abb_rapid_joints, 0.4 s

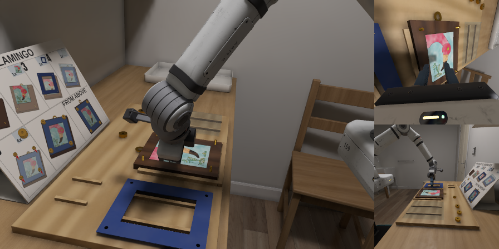R joints -17 50 97 136 -59 -126, 592 20 82, -5 -64 -77, -7 -76 64, 36. Torso joints 542. Camera 543 618 444, 5 -90 -44, -99 -9 8
MoveAbsJ [-16.8,49.9,96.7,135.6,-59.1,-126.1], vmax, fine, tool0;
g_MoveTo 35.8;
Set_torso [542.5];

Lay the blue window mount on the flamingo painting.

MoveAbsJ [-16.5,48.9,96.8,137.3,-58.4,-127.8], vmax, fine, tool0;
